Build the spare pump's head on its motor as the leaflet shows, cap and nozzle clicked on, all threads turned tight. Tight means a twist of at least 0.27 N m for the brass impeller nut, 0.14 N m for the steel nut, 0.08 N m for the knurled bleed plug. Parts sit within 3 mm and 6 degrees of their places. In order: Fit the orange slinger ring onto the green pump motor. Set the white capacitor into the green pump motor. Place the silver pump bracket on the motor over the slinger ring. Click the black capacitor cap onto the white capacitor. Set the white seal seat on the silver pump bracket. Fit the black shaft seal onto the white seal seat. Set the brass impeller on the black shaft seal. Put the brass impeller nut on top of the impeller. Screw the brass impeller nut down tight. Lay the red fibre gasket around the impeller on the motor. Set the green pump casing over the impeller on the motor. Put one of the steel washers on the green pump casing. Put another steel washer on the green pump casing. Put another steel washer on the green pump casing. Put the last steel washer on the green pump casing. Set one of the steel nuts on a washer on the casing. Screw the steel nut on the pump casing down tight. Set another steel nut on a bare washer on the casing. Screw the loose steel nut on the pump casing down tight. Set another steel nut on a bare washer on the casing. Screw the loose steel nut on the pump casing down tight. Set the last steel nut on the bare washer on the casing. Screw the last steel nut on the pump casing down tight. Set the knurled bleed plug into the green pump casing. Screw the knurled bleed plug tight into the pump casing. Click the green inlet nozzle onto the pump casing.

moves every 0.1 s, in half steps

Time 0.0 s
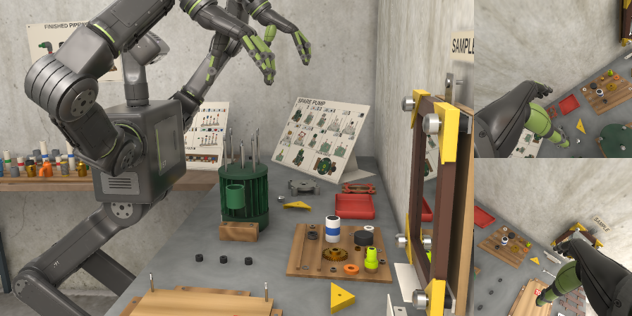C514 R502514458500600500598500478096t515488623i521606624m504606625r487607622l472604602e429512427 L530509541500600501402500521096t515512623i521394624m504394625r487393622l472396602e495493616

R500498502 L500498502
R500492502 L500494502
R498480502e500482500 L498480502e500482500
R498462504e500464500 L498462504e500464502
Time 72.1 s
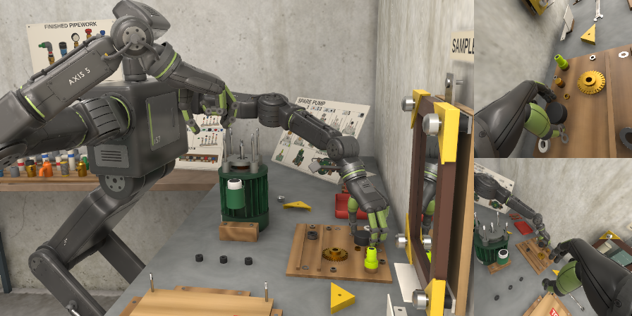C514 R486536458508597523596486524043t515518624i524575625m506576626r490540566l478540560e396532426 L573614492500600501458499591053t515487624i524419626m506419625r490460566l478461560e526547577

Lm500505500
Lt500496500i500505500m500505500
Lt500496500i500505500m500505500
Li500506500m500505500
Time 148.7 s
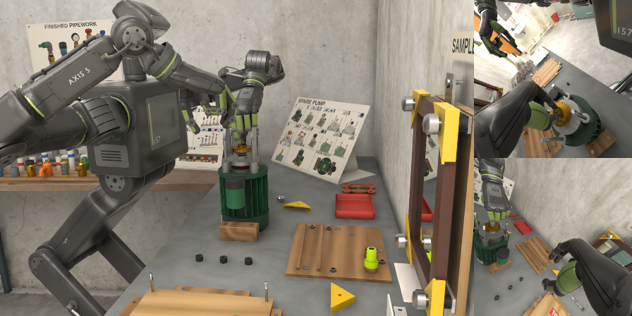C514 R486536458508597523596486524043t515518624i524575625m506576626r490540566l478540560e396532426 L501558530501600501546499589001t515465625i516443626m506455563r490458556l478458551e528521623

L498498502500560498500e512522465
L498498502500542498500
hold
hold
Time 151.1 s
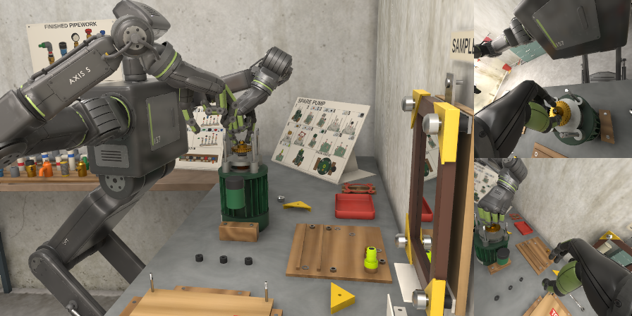C514 R486536458508597523596486524043t515518624i524575625m506576626r490540566l478540560e396531426 L501558530501600501589498546009t515469625i516436626m506455571r490459564l479461558e529520612

L498496502498404500500r500500502
L498496502498426500500m500500502
L500498502498438500500r500501501e478464537
L500498502498440500500
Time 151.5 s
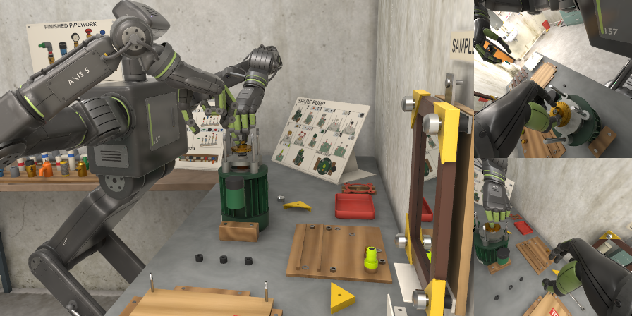C514 R485536458508597523596486524043t515518624i524575625m506576626r490540566l478540560e396532426 L501558530501600501547498588008t515469625i516436626m506456574r490459566l478461559e524511624

L500498502498440500500e471448522
L500498502500440500500
L498498502500440500500
L498498502500438500500e462434496
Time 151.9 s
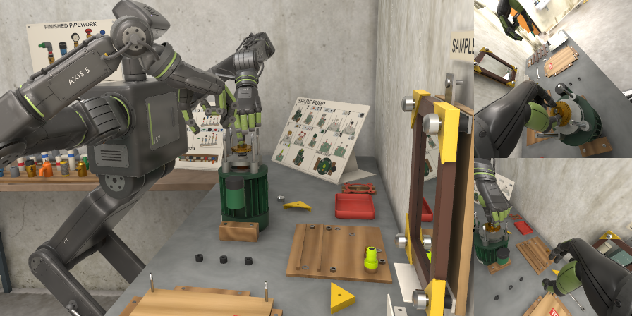C514 R485536458508597523596486524043t515518624i524575625m506576626r490540566l478540560e396531426 L501558530502600501504499600008t515469625i516436626m506456574r490460566l478461559e518499627

L500498504500440500500
L500498502500440500500
L500498502498438500500e462442468
L500498502498436500500
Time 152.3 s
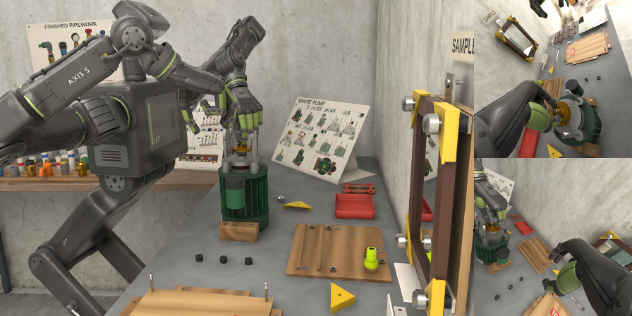C514 R485536458508597523596486524043t515518624i524575625m506576626r490540566l478540560e396532426 L502558530502600501460500591008t515469625i516436626m506456574r490460566l478461559e510486623

L498498504500424500500e453440440
L500498502500408500500
L500498502500394500500e436438397
L500498500498384500500e458466388
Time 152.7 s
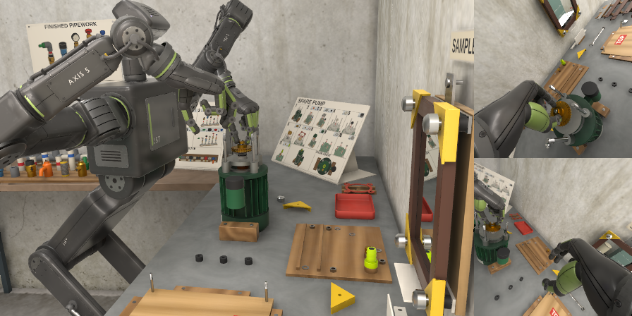C514 R485536458508597523596486524043t515518624i524575625m506576626r490540566l478540560e396532426 L502558530502600501413501549008t515469625i516436626m506456574r490460566l478461559e499474607

L500500502498378500500e484496387
L500502504500380502500t500498500i500502500
L500500504500380502500t500494500i500506500e479510403
L498500502500378500500e517540417
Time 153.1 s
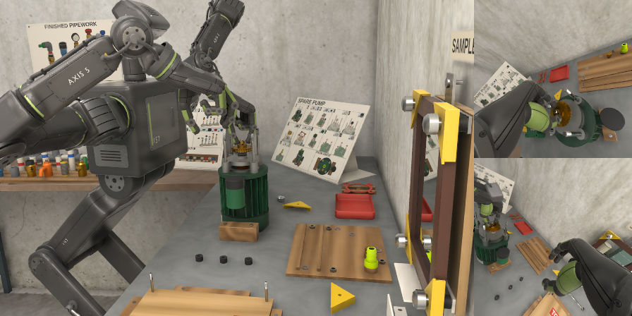C514 R485536458508597523596486524043t515518624i524575625m506576626r490540566l478540560e396531426 L501558530501600501407502463006t515468625i516438626m506456574r490460566l478461559e494473586

L496500500500410500500t500499500i500506500e545554445
L500500502500460502500i500505500e539540478
L502500504500522502500t501493498i501508498r500500499
L500500504500578502500t502486496i502511496m500500497r500500497l501500498
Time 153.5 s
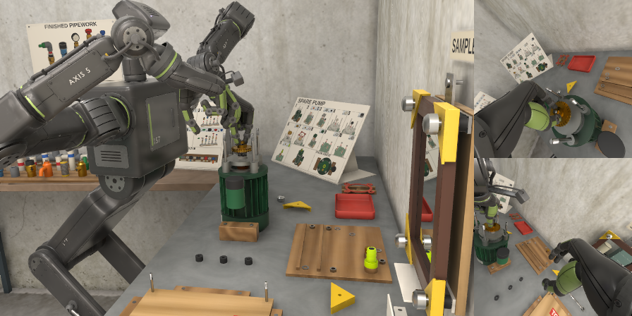C514 R486536458508597523596486524043t515518624i524575625m506576626r490540566l478540560e396531426 L501558530501600501424502436003t514468625i516443626m506456574r490460566l478461559e501481580

L498500502500610500500t502481494i502513494
L498500500500618500500m500500497r500500497l501499497
L500498500500620500500i502515494m500500497r500500497
L500498502500620502500t500484495m500500497l500500498e550542609
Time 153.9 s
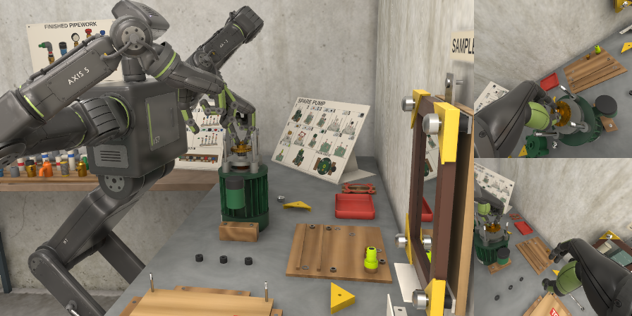C514 R485536458509597523596486524043t515518624i524575625m506576626r490540566l478540560e396532426 L501558530502600501401501514001t516465624i516442626m506456571r490460562l479460556e510484597

L500498502498618500500m500500497r500500497l500500498
L500498502498610500500
L500498502500598500500m500500497r500499497l500499498e531566586
L500498500500580500500
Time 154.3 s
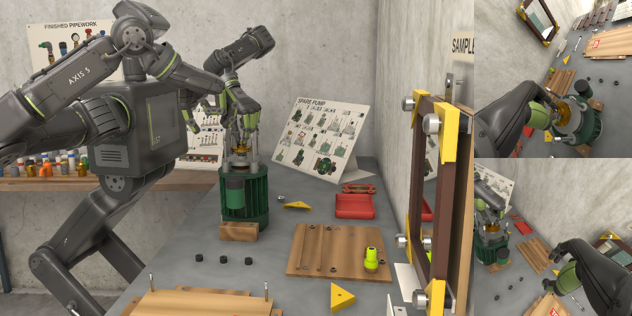C514 R486536458508597523596486524043t515518624i524575625m506576626r490540566l478540560e396532426 L502558530501600501442500582001t516465625i516442626m506456567r490460559l479460554e519498619

L500498500500566500500m500500497r500499498l500499498
L500498502500562500500
L500498502500560500500i503516494m500500497r500499498l500499498
L500498502500560500500
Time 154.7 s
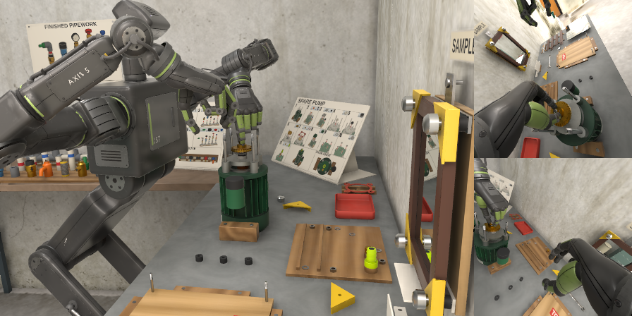C514 R485536458508597523596486524043t515518624i524575625m506576626r490540566l478540560e396532426 L501558530502600501486499599001t516465625i516442626m507456564r490459557l478459552e522508626

L498498502500560500500
L498498502500560500500m500499499r499499499e516540495
L498498502500562500500
L498498502500562500500
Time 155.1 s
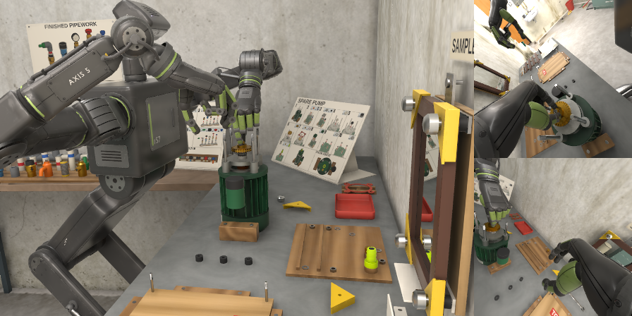C514 R486536458508597523596486524043t515518624i524575625m506576626r490540566l478540560e396532426 L501558530501600501531499595001t516465625i516442626m507455563r490458556l478458551e526517626

L498498502500560500500e516532471
L498498502500560500500
L498498502500552500500
L498498502498528500500
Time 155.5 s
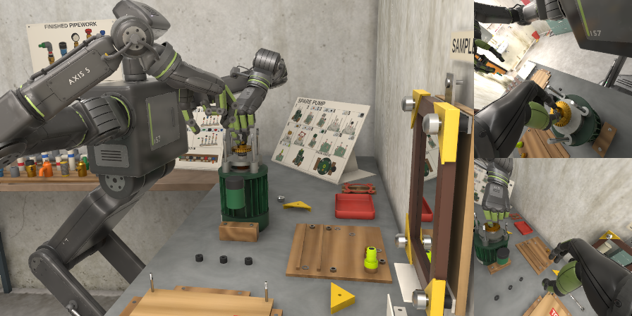C514 R486536458508597523596486524043t515518624i524575625m506576626r490540566l478540560e396531426 L501558530501600501564499576001t516465625i516442626m507455562r490458556l478458551e529523619

hold
hold
hold
L498498502502550498500e508510458
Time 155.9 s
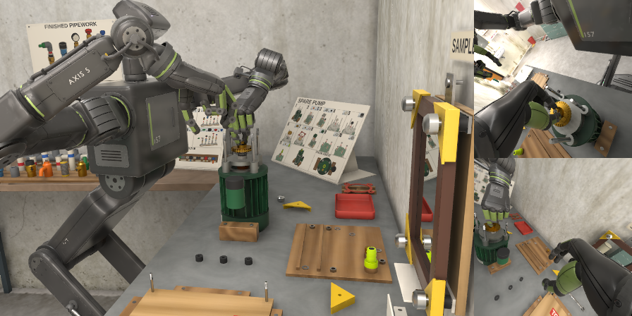C514 R486536458508597523596486524043t515518624i524575625m506576626r490540566l478540560e396532426 L501558530500600500570500571001t516465625i516442626m507455562r490458556l478458551e529524618

L498498502502600498500
L498498502500618500500e508522391
L498498502500620500500e498510390
L498498504500620500500t499484494r500499500e488490392
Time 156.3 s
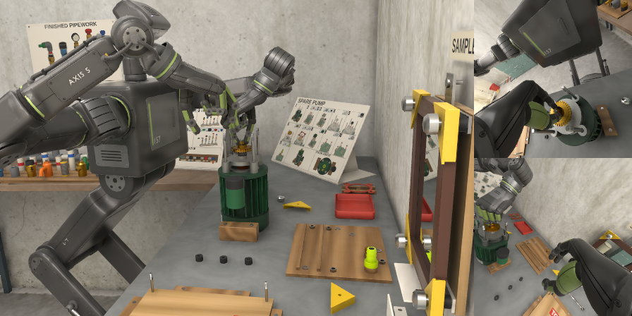C514 R486536458508597523596486524043t515518624i524575625m506576626r490540566l478540560e396532426 L501558530501600500600499500001t516465625i516442626m507455562r490458556l478458551e531528598

L498498504502614500500t499488496i502512496e479460409
L498498504502572500500t500496499i501504499r500499500e481456447
Lt500501500i500499500r500501500
Lt500503500i499496500r500501500
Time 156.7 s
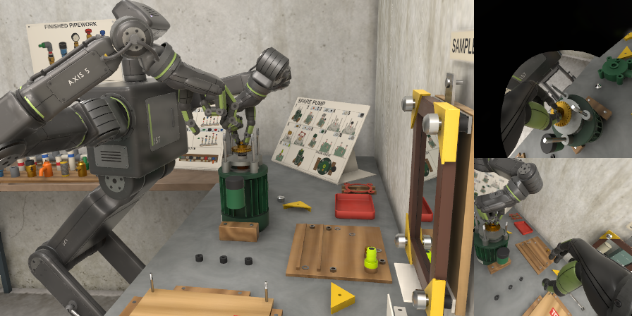C514 R485537458508597523596486524043t515518624i524575625m506576626r490540566l478540560e396532426 L501558530499600501585501448003t516466625i516442626m507455562r490457556l478458551e527522586

Lt500504500i499494500
Lt499504499m500501505r500501502l501502502
Li500498500m500502507r500501506l500501503
L498498502500492498500t499501500m500503506r500501505l501502506
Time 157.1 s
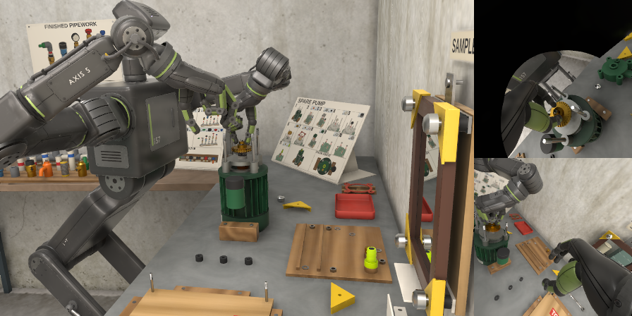C514 R486536458508597523596486524043t515518624i524575625m506576626r490540566l478540560e396532426 L501558530500600501586500448009t516470624i516436626m507456566r490459558l478459553e527522586

L498498502500452498500t499500500m500501505l500501504
L500498504498406498500m500500505r500500502e512492577
L502498504498384500500t500499500m499499504r500500502l500500502
L500498504498378502500e500480612
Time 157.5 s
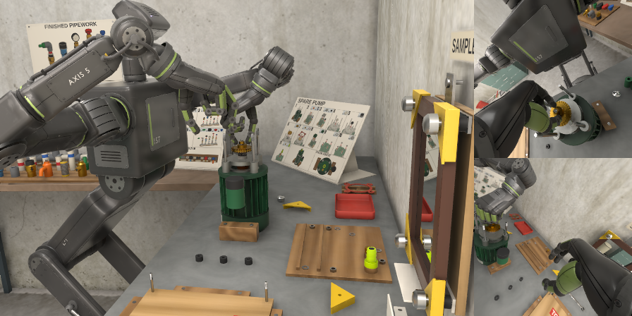C514 R486536458508597523596486524043t515518624i524575625m506576626r490540566l478540560e396532426 L501558530502600501600498503008t515470625i516436626m507457573r490459562l478460557e529521600

L498498502498380502500i499500500m500500502r500500502
L498496502498382500500m500500501r500500502l500500502
L498496500498402500500r500500502e476460577
L498498502498428500500r500500502
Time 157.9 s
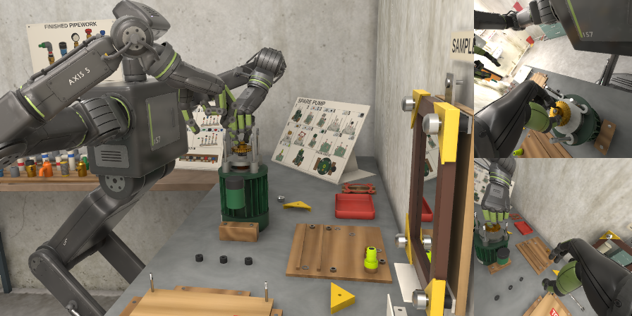C514 R485536458508597523596486524043t515518624i524575625m506576626r490540566l478540560e396532426 L501558530501600501566498575008t515470625i515436626m506457574r490459565l478460559e526514620

L500498502498438500500
L500498502498440500500e472454530
L498498502500440500500l501501500
L498498504500440500500
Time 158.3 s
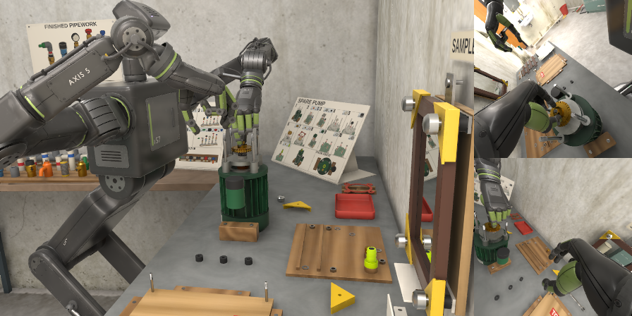C514 R486536458508597523596486524043t515518624i524575625m506576626r490540566l478540560e396532426 L501559530502600501526499597008t515470625i515436626m506457574r490459566l478461560e521504627

L498498504500440500500
L500498502500440500500e458430494
L500498502500440500500
L498498502498440500500
